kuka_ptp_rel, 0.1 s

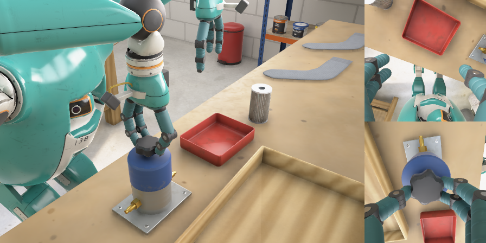R joints -7 141 58 107 -50 84 79, 425 -202 996, -1 1 -100, -90 43 1, 34, tips 0 -25 144, 12 28 146, -12 24 146. L joints 149 55 -81 91 -57 101 -18, 460 60 1073, 0 0 -100, 0 -100 0, 100, tips 0 58 146, 12 -58 146, -12 -58 146. Torso joints 347. Base. Camera 653 -664 1365, -28 80 -54, 94 33 -1

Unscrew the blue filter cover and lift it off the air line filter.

R: PTP_REL {A1 -2.06, A2 -0.48, A3 2.90, A4 -0.04, A5 -1.00, A6 1.09, A7 -10.63}
R: GRIP(18.9)
L: PTP_REL {A1 0.11, A2 -0.05, A3 0.03, A4 -0.13, A5 0.03, A6 0.11, A7 -0.02}
L: GRIP(100.1)
